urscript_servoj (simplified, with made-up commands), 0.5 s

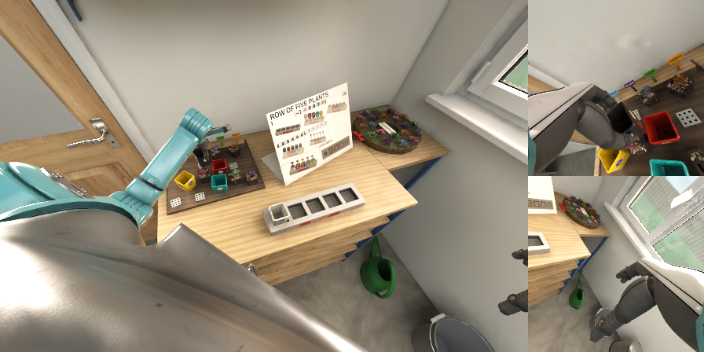R joints 25 50 -16 144 35 -113 61, 370 -291 293, 0 0 -100, 95 -31 0, 96, tips 15 -12 123, 21 106 124, 4 106 125. L joints 8 34 7 104 0 -96 64, 404 513 145, 0 1 -100, -34 -94 -1, 51, tips 15 -13 124, 21 -79 126, 4 -79 125. Torso joints 465. Base. Head 32 52. Camera 90 40 656, 53 33 -78, 53 -85 0
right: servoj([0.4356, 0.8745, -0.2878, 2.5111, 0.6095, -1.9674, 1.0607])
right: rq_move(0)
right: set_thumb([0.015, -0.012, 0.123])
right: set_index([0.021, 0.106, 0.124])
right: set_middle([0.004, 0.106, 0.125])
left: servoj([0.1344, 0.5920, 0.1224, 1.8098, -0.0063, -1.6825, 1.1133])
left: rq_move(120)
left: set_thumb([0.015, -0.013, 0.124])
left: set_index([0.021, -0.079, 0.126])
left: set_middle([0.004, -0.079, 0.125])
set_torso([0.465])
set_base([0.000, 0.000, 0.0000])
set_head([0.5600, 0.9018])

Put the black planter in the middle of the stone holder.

right: servoj([0.4386, 0.8745, -0.2853, 2.5114, 0.6136, -1.9697, 1.0603])
left: servoj([0.2390, 0.4260, -0.1411, 1.9155, -0.1776, -1.8404, 1.1838])
left: rq_move(159)
left: set_thumb([0.016, -0.029, 0.123])
left: set_index([0.021, -0.068, 0.124])
left: set_middle([0.004, -0.073, 0.124])
set_torso([0.464])
set_base([0.000, 0.000, 0.0003])
set_head([0.5589, 0.9017])
